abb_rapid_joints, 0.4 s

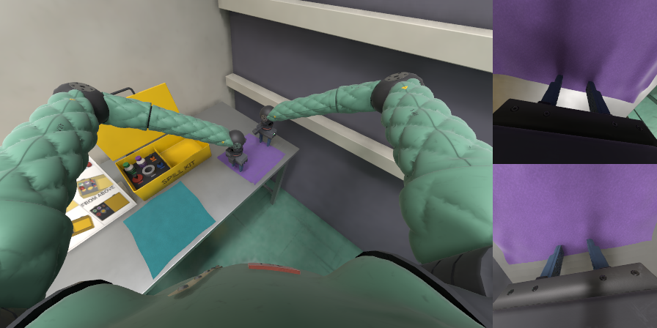R joints 86 31 -119 81 -89 58 95, 861 -188 21, 0 0 -100, 70 71 0, 45. L joints 85 22 -120 100 -101 60 38, 687 -6 21, 0 0 -100, -70 -72 0, 45. Torso joints 802. Base. Head -5 52. Camera 144 -8 753, 61 -5 -79, -9 -100 0
T_ROB_R: MoveAbsJ [85.7,31.0,-118.7,80.7,-89.3,58.4,95.0], vmax, fine, tool0;
T_ROB_R: g_MoveTo 45.1;
T_ROB_L: MoveAbsJ [85.5,21.9,-119.8,100.0,-101.5,60.1,38.3], vmax, fine, tool0;
T_ROB_L: g_MoveTo 45.4;
Set_torso [802.3];
Set_base [0.0,0.0,0.0];
Set_head [-5.2,51.8];

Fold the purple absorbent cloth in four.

T_ROB_R: MoveAbsJ [84.7,30.5,-118.6,79.5,-89.2,58.0,95.1], vmax, fine, tool0;
T_ROB_R: g_MoveTo 32.2;
T_ROB_L: MoveAbsJ [84.7,21.6,-120.0,99.1,-101.8,59.7,37.1], vmax, fine, tool0;
T_ROB_L: g_MoveTo 34.0;
Set_base [-0.1,0.0,0.0];
